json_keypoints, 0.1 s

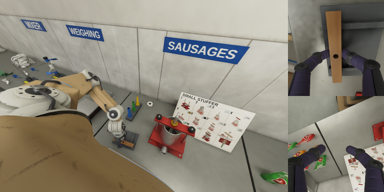R 292 -300 401, 0 0 -100, 17 99 0, 40, tips 0 -29 146, 0 28 146. L 167 323 30, 0 0 -100, 93 38 0, 16, tips 0 16 145, 0 -17 146. Base. Head 40 45. Camera 76 53 730, 54 46 -71, 65 -76 0
{"right": {"points": [292.0, -300.1, 521.0, 287.1, -329.7, 401.0, 297.0, -270.8, 400.9], "thumb": [0.0, -28.7, 145.6], "index": [0.0, 27.6, 146.4]}, "left": {"points": [167.1, 322.8, 149.6, 183.6, 329.5, 29.5, 150.0, 315.7, 29.6], "thumb": [0.0, 16.3, 145.3], "index": [0.0, -16.6, 145.6]}, "base": [0.0, 0.0, 0.000], "head": [0.706, 0.787]}

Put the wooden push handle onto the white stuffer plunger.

{"right": {"points": [292.2, -300.3, 520.9, 287.3, -329.9, 400.9, 297.3, -270.7, 400.9], "thumb": [0.0, -29.0, 145.6], "index": [0.0, 28.0, 146.4]}, "left": {"points": [167.3, 322.3, 161.4, 177.1, 326.3, 41.4, 156.9, 318.1, 41.4], "thumb": [0.0, 2.1, 139.4], "index": [0.0, 3.8, 137.0]}, "base": [0.1, -0.1, 0.000], "head": [0.706, 0.788]}
